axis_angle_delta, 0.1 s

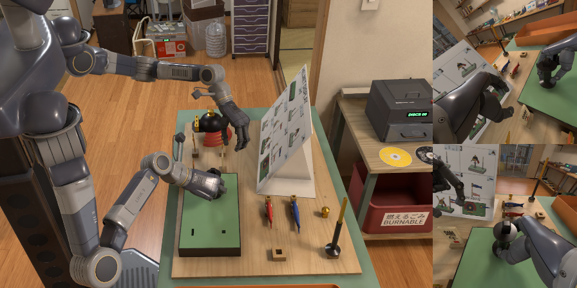R 443 -89 90, 28 43 -86, 86 -51 3, 17, tips 16 28 124, 24 60 125, 6 60 125, -10 43 56, -22 42 51. L 530 32 152, -12 -21 -97, -61 79 -10, 36, tips 15 -21 124, 24 -72 125, 6 -72 125, -10 -40 66, -21 -39 60. Base. Camera 310 -951 975, 13 77 -63, 98 -19 -3

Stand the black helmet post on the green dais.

right position: 0.0 0.1 -1.2; rotation: -0.33 0.94 0.05 0.4; gripper: 0.2; thumb: 0.0 1.5 -0.4; index: -0.2 -0.7 -0.2; middle: 0.0 -0.7 -0.3; ring: -0.1 0.0 0.0; little: 0.0 0.0 0.0
left position: 0.0 0.0 0.0; gripper: 3.6; thumb: 0.0 0.1 0.0; index: 0.0 0.0 -0.1; middle: 0.0 0.0 0.0; ring: 0.0 0.0 0.1; little: 0.0 0.0 0.0
base: 0.0 0.0 0.0
